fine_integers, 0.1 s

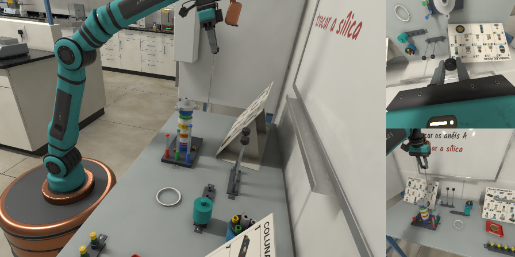R 788 -13 455, 30 0 -95, 0 100 0, 26. Camera 855 -831 588, -12 87 -49, 98 18 7
78756,-1285,45490,31,28345,-28,2611

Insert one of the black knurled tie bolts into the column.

73545,1263,47648,-452,28267,45,1833
